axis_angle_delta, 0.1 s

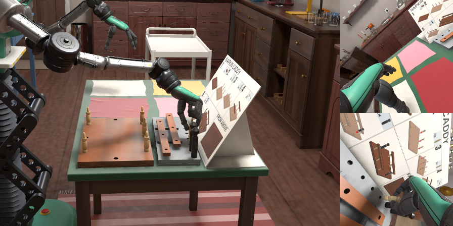R 640 -297 846, 0 -51 -86, 100 0 0, 4, tips 16 33 124, 16 59 125, 7 45 63, -10 42 56, -22 42 51. L 417 263 991, 1 0 -100, -100 0 -1, 96, tips 15 12 123, 21 -106 124, 4 -106 125, -13 -107 122, -28 -104 102. Base. Camera 385 -1682 1406, 12 93 -34, 99 -12 3

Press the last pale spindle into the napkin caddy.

right position: -0.1 0.0 0.6; gripper: 0.0; thumb: 0.1 1.1 -0.3; index: 0.2 -0.9 -0.3; middle: 0.0 0.0 0.0; ring: 0.0 -0.1 0.1; little: 0.0 0.0 0.0
left position: 0.0 0.0 0.0; rotation: -0.94 -0.32 0.10 0.1
base: 0.0 0.0 0.0
